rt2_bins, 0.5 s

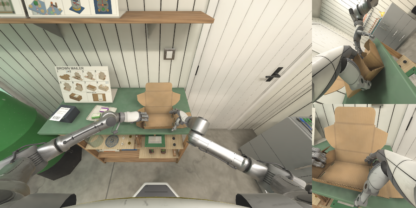R 542 -107 65, 10 53 -84, 99 -7 8, 104, tips 8 -16 130, 25 118 131, 8 120 131, -13 121 128. L 557 96 49, 41 -39 -82, 2 91 -42, 52, tips 13 -14 134, 25 -84 135, 6 -82 135, -11 -78 131. Base. Head 0 48. Camera 131 1 695, 67 0 -74, 0 -100 0

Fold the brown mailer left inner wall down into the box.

0 128 128 127 128 127 128 0 128 128 128 128 128 128 126 127 129 129 127 128 128 128 128 128 128 128 135 128 128 128 128 128 128 128 128 128 128 128 128 128 128 128 128 128
